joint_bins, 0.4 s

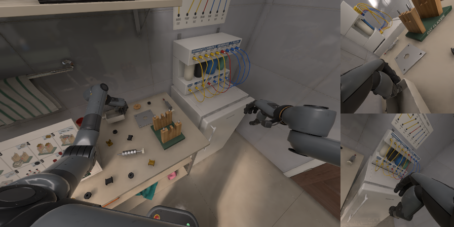R joints 48 108 -70 135 26 -30 80, 538 -290 248, 26 3 -97, 96 14 26, 38, tips 17 19 123, 26 74 125, 6 74 124, -15 74 121. L joints 30 29 15 67 51 -82 -70, 633 422 65, 11 9 -99, -59 81 0, 0, tips 16 -40 123, 24 -52 125, 6 -53 123, -14 -42 56. Torso joints 695. Base. Camera 129 13 649, 68 11 -73, 16 -99 0

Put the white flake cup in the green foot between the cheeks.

128 128 128 128 128 128 128 102 128 128 128 128 128 128 128 128 128 128 128 128 137 128 124 151 124 109 155 0 128 128 128 128 128 128 128 128 128 128 128 128 128 128 128 128
